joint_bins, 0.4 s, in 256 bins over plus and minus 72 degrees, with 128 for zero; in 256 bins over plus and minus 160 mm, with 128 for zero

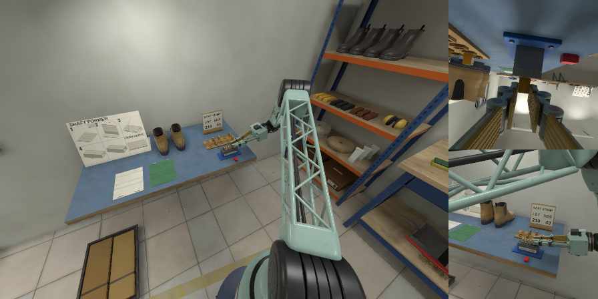R joints 37 72 71 52 100 -150, 791 -245 926, 0 97 -23, -100 0 0, 19. Torso joints 162. Camera 57 175 1600, 69 -31 -66, -42 -91 0

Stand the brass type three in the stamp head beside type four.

128 129 128 128 128 128 0 128
